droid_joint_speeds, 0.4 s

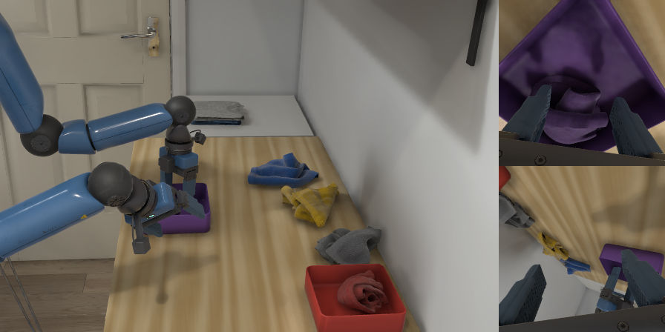R joints -8 -6 119 30 -75 -80, 496 -48 952, 50 56 -66, -85 16 -51, 89. L joints 7 12 92 2 -107 -145, 494 257 844, -5 -4 -100, 66 -75 0, 70. Torso joints 707. Base. Camera 501 -1135 1590, 11 90 -43, 99 -11 3

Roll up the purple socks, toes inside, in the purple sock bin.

[0.00, 0.00, 0.00, 0.00, 0.00, 0.00, 0.05, 0.07, 0.12, -0.44, 0.16, 0.09, -0.01, 0.28, 0.000, 0.000, 0.000, 0.000]
